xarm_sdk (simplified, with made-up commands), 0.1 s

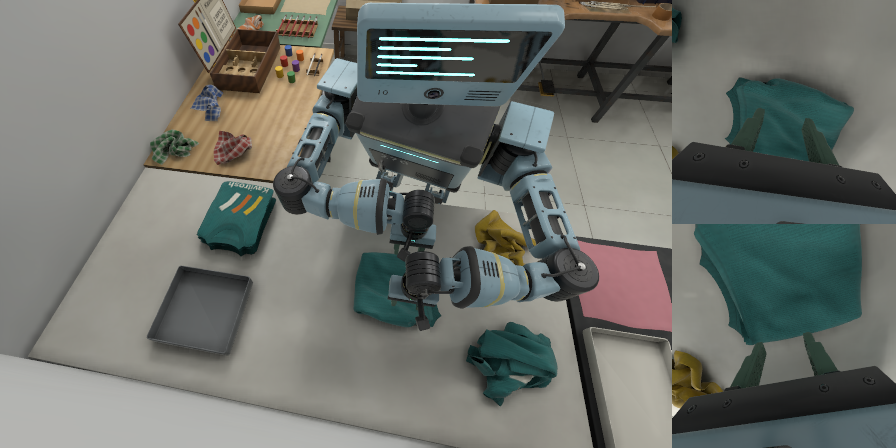R 359 90 903, 0 4 -100, 24 -97 -4, 52. L 503 134 901, 0 -2 -100, 26 -97 1, 53. Base. Camera 806 107 1741, -45 -25 -86, -43 90 -3
right.set_servo_cartesian([359.1, 89.8, 903.2, -177.8, -0.5, 14.0])
right.set_gripper_position(406)
left.set_servo_cartesian([502.6, 134.4, 900.6, 179.2, 0.3, 14.9])
left.set_gripper_position(408)
base.move(0.0, 0.0, 0.0)

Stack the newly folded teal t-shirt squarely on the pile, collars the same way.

right.set_servo_cartesian([367.6, 56.8, 904.2, -179.4, -0.2, 14.0])
right.set_gripper_position(437)
left.set_servo_cartesian([511.8, 99.1, 901.6, 179.7, -0.1, 14.9])
left.set_gripper_position(431)
base.move(0.0, -0.2, 0.0)
